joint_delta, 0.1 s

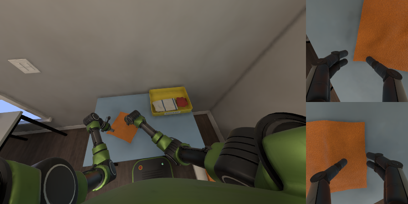R joints -41 12 79 10 -57 155, 465 112 836, 2 -12 -99, -48 -87 10, 45, tips 0 -32 145, 12 30 147, -12 30 147. L joints 22 1 92 23 -110 45, 454 339 836, 18 16 -97, -42 -88 -23, 43, tips 0 30 146, 12 -30 147, -12 -30 147. Torso joints 718. Base. Head -8 56. Camera 102 -10 1712, 55 -8 -83, -14 -99 0

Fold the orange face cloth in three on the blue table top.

R484606338456600503499t500500500i500500500m500500500 L499476518564504533501t500500500i500500500m500500500 B500500500
